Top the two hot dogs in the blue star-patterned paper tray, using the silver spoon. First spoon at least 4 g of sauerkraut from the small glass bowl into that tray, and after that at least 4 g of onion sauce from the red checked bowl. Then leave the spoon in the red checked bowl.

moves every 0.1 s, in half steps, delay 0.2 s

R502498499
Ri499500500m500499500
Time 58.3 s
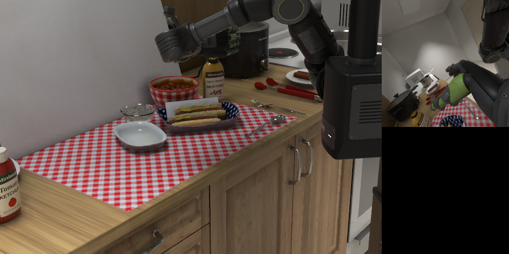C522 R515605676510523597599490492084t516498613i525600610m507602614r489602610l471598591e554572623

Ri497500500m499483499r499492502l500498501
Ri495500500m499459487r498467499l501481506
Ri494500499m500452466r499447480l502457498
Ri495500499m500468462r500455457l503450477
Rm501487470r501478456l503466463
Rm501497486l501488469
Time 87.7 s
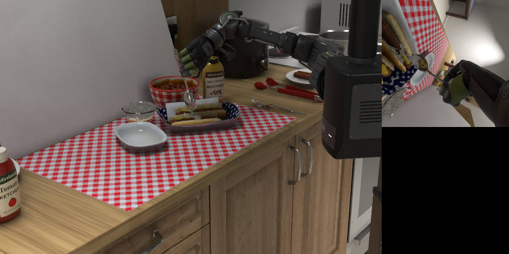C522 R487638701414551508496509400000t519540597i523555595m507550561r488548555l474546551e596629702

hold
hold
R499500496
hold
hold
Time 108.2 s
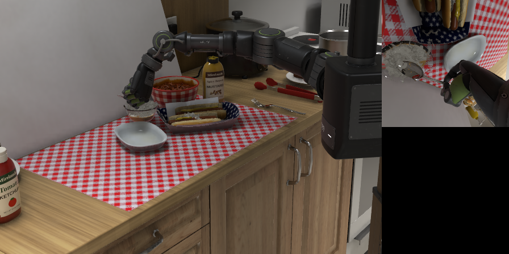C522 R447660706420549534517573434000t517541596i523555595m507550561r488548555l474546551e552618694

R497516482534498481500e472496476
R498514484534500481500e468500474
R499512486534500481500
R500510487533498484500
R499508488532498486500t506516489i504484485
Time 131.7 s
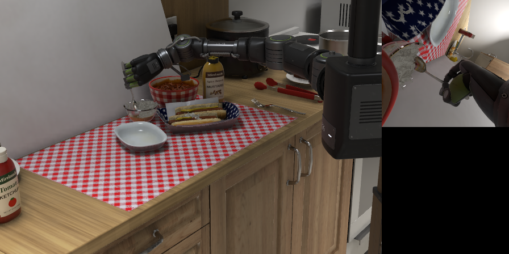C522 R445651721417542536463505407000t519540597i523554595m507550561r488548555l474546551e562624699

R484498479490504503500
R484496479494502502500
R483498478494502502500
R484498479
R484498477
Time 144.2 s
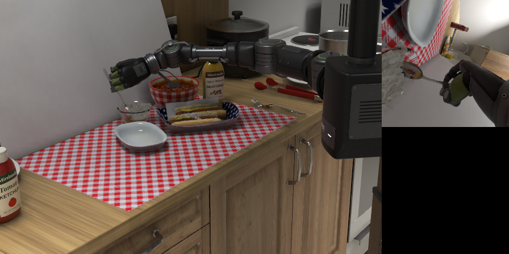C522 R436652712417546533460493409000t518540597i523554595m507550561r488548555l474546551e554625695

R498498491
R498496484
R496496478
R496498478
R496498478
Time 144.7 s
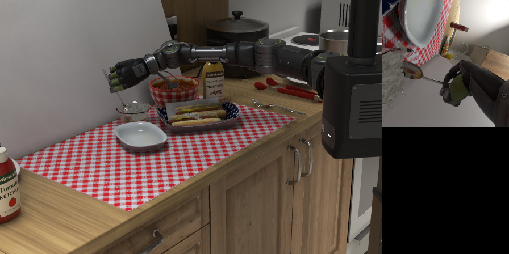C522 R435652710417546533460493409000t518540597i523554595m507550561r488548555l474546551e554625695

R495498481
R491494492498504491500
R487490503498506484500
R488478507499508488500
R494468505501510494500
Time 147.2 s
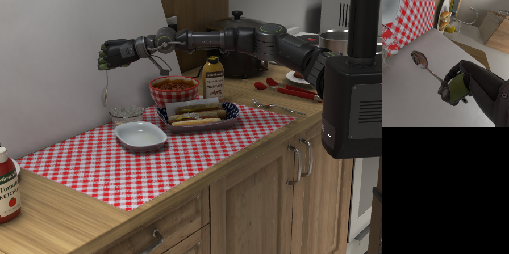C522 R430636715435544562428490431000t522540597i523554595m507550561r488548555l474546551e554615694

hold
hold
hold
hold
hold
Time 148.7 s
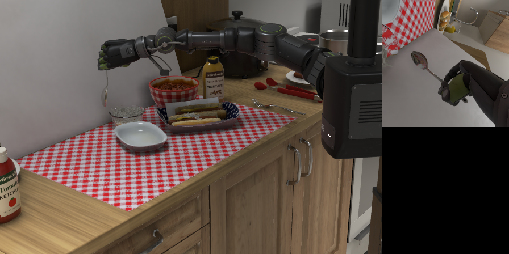C522 R430636715435544562428490431000t522540597i523554595m507550561r488548555l474546551e554615694

hold
hold
hold
hold
hold
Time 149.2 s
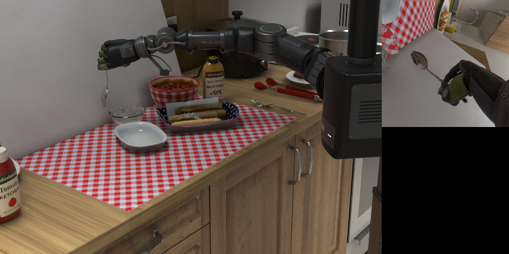C522 R430636715435544562428490431000t522540597i523554595m507550561r488548555l474546551e554615694

hold
hold
hold
hold
hold
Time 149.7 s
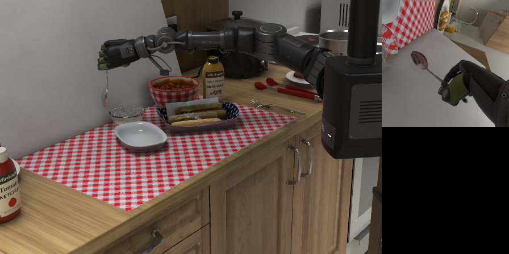C522 R430636715435544562428490431000t522540597i523554595m507550561r488548555l474546551e554615694

hold
Rt499517490
hold
hold
hold
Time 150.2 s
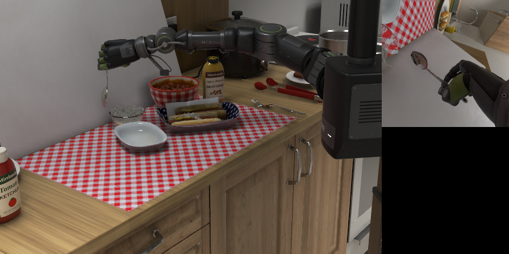C522 R430636715435544562428490431000t521540597i523554595m507550561r488548555l474546551e554615694

hold
hold
hold
hold
hold
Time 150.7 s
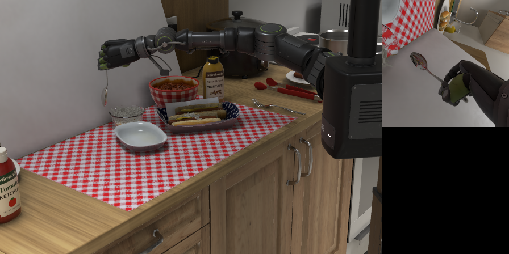C522 R430636715435544562428490431000t521540597i523554595m507550561r488548555l474546551e554615694

hold
hold
hold
hold
hold
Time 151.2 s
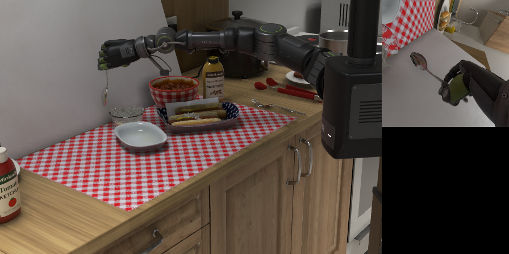C522 R430636715435544562428490431000t521540597i523554595m507550561r488548555l474546551e554615694

hold
hold
hold
hold
hold
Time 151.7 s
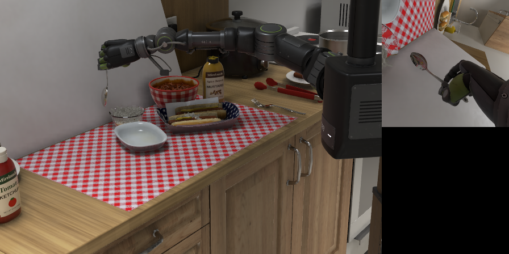C522 R430636715435544562428490431000t521540597i523554595m507550561r488548555l474546551e554615694

hold
hold
hold
hold
Rt499517489
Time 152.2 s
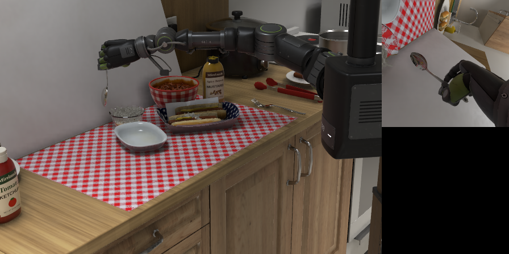C522 R430636715435544562428490431000t521540597i523554595m507550561r488548555l474546551e554615694

hold
hold
hold
hold
hold
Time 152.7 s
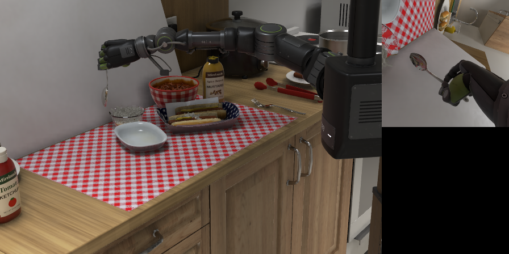C522 R430636715435544562428490431000t520540597i523554595m507550561r488548555l474546551e554615694

hold
hold
hold
hold
hold
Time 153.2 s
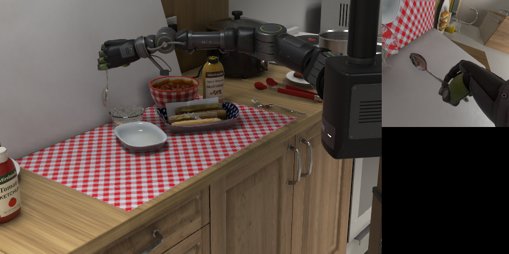C522 R430636715435544562428490431000t520540597i523554595m507550561r488548555l474546551e554615694

hold
hold
hold
hold
hold
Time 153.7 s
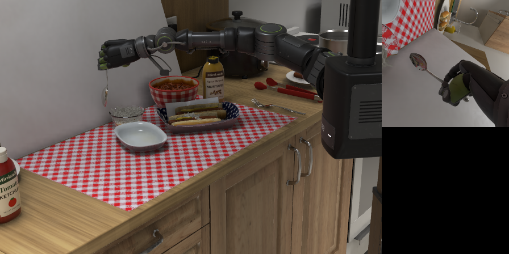C522 R430636715435544562428490431000t520540597i523554595m507550561r488548555l474546551e554615694

hold
hold
hold
hold
hold
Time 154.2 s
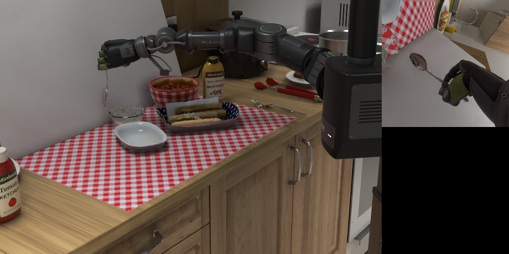C522 R430636715435544562428490431000t520540597i523554595m507550561r488548555l474546551e554615694

hold
hold
hold
hold
hold
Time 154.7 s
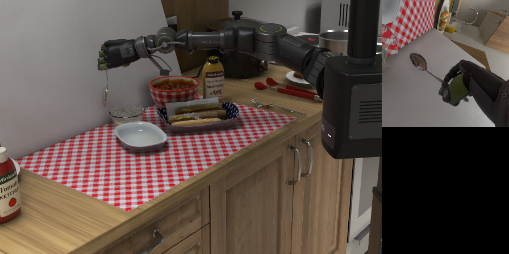C522 R430636715435544562428490431000t520540597i523554595m507550561r488548555l474546551e554615694

hold
hold
hold
hold
hold
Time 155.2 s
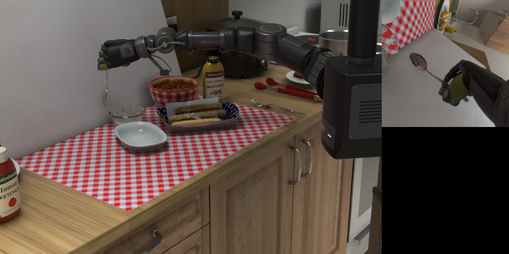C522 R430636715435544562428490431000t520540597i523554595m507550561r488548555l474546551e554615694

hold
Rt499517488
hold
hold
hold
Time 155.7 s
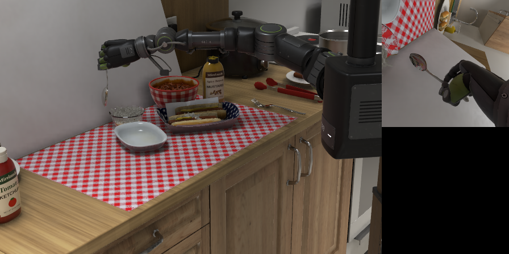C522 R430636715435544562428490431000t520540597i523554595m507550561r488548555l474546551e554615694

hold
hold
hold
Rt505515491
hold
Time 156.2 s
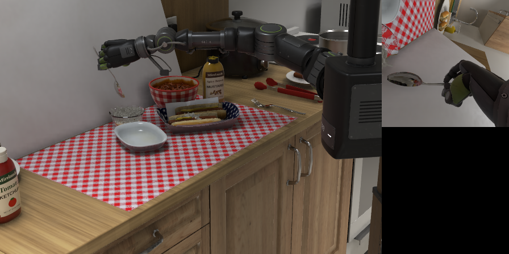C522 R430636715435544562428490431000t513542595i523553594m507550561r488548555l474546551e554615694

Rt510513493i500498499
Rt504495504i496515514m500500502r500499502l500499501
Rm500500505r500499504l500499503
Rm500500506r500499506l500499505
Rm500500506r500499505
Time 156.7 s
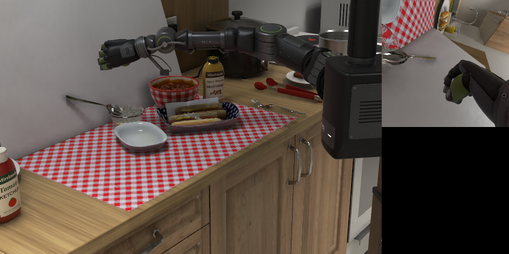C522 R430636715435544562428490431000t515547596i525544586m507550562r488547556l474545552e554615694

Rm500500504r500499504l500499503
Rm500500503l500499502
Rt503505497i499503504m500500501r500500501l500500501
Rm500500498r500501499l500500499
Rt503504497i499504504r500500498
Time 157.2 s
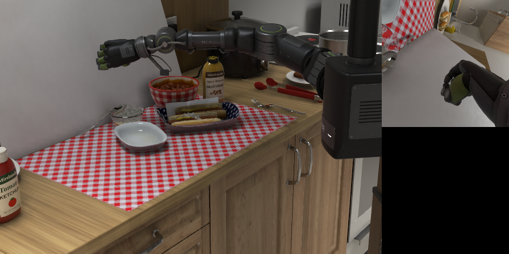C522 R430636715435544562428490431000t516542599i524551591m507550570r488546562l474544557e554615694

Rt503502498i499505504m500500499r500500499
Rm500500501r500500501l500500501
Rm500500502r500500502
Ri499504504
Rl500500501
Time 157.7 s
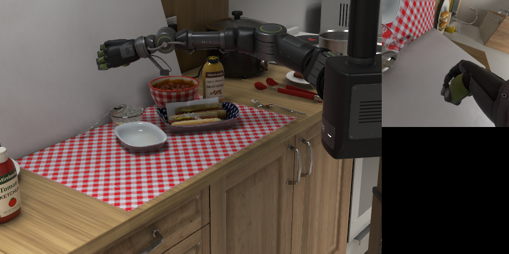C522 R430636715435544562428490431000t516542599i524552591m507550569r488546562l474544556e554615694

hold
hold
hold
hold
hold
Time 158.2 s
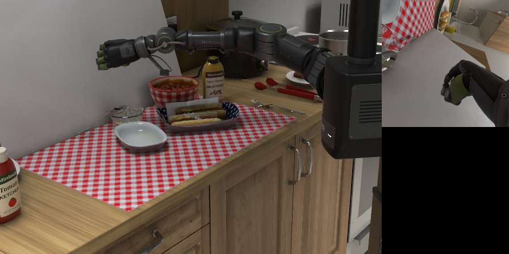C522 R430636715435544562428490431000t516542599i524552591m507550570r488546563l474544558e554615694

hold
hold
hold
hold
hold
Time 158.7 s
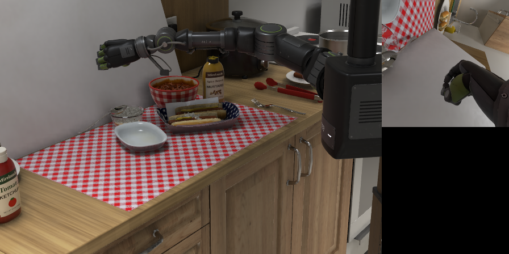C522 R430636715435544562428490431000t516542599i524552591m507550570r488546563l474544558e554615694

hold
hold
hold
hold
hold
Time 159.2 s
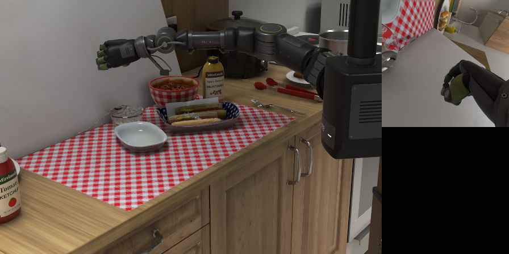C522 R430636715435544562428490431000t516542599i524552591m507550570r488546563l474544558e554615694

hold
hold
hold
hold
hold
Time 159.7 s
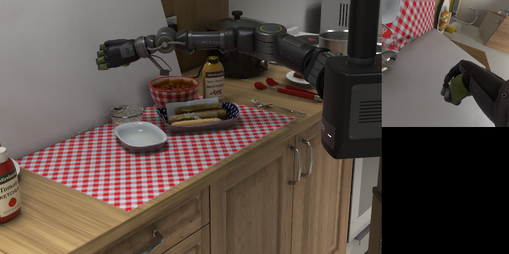C522 R430636715435544562428490431000t516542599i524552591m507550570r488546563l474544558e554615694

hold
hold
hold
hold
hold
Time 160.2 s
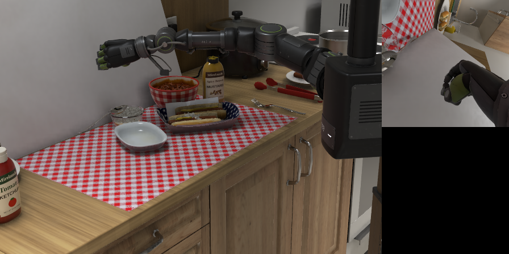C522 R430636715435544562428490431000t516542599i524552591m507550570r488546563l474544558e554615694

hold
hold
hold
hold
hold
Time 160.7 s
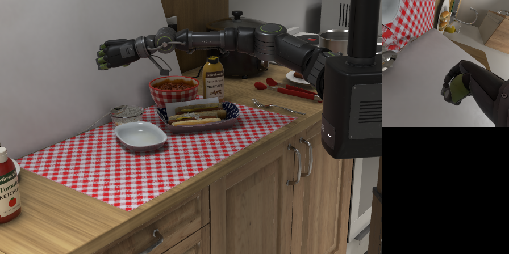C522 R430636715435544562428490431000t516542599i524552591m507550570r488546563l474544558e554615694

hold
hold
hold
hold
hold
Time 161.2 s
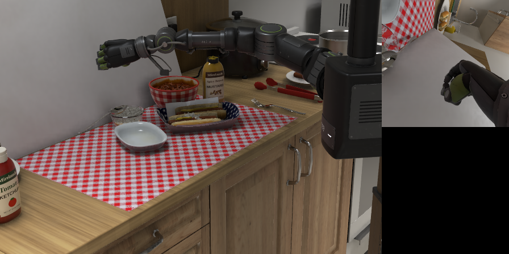C522 R430636715435544562428490431000t516542599i524552591m507550570r488546563l474544558e554615694

hold
hold
hold
hold
hold
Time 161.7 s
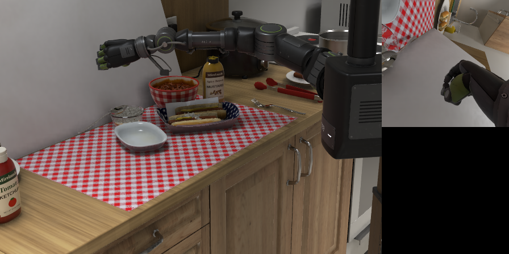C522 R430636715435544562428490431000t516542599i524552591m507550570r488546563l474544558e554615694

hold
hold
hold
hold
hold
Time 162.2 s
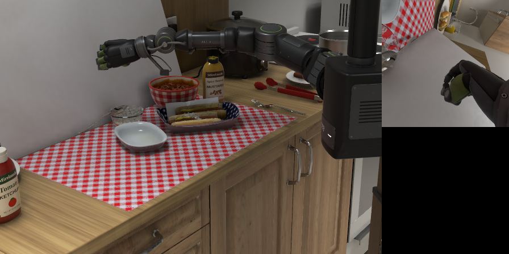C522 R430636715435544562428490431000t516542599i524552591m507550570r488546563l474544558e554615694

hold
hold
hold
hold
hold
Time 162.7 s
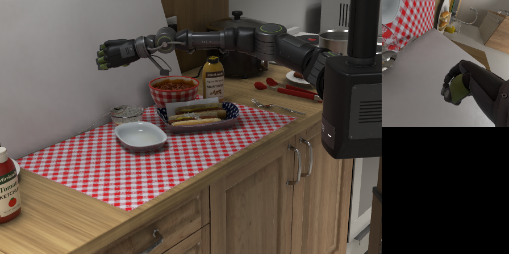C522 R430636715435544562428490431000t516542599i524552591m507550570r488546563l474544558e554615694

hold
hold
hold
hold
hold
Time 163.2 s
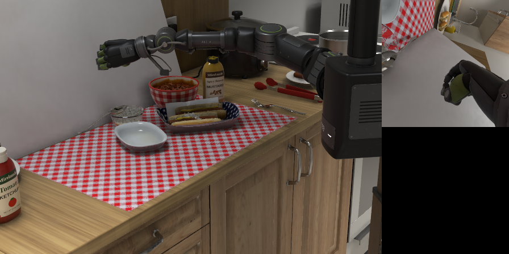C522 R430636715435544562428490431000t516542599i524552591m507550570r488546563l474544558e554615694

hold
hold
hold
hold
hold
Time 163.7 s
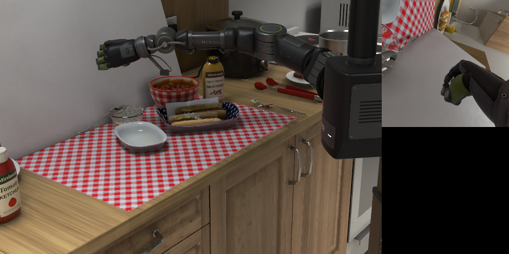C522 R430636715435544562428490431000t516542599i524552591m507550570r488546563l474544558e554615694

hold
hold
hold
hold
hold
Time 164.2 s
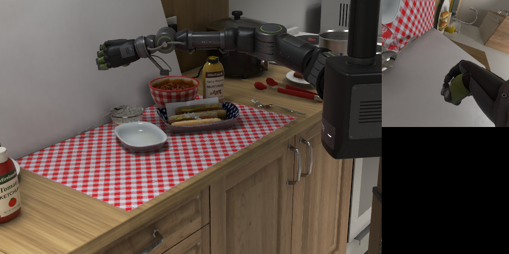C522 R430636715435544562428490431000t516542599i524552591m507550570r488546563l474544558e554615694

hold
hold
hold
hold
hold
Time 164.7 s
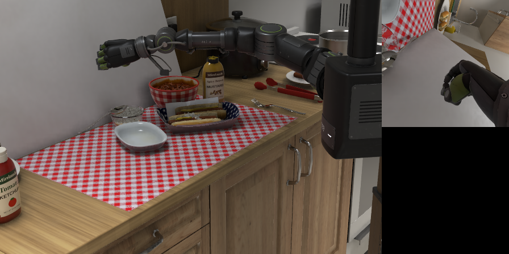C522 R430636715435544562428490431000t516542599i524552591m507550570r488546563l474544558e554615694

hold
hold
hold
hold
hold
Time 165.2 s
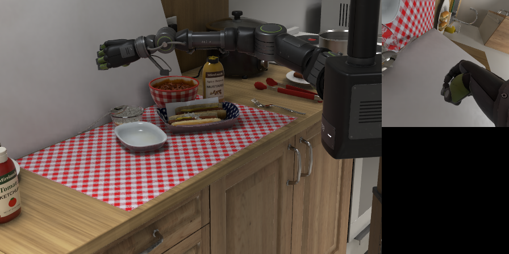C522 R430636715435544562428490431000t516542599i524552591m507550570r488546563l474544558e554615694

hold
hold
hold
Rt502500501i498506508m500500503
Rt501492506i496517517m499499515
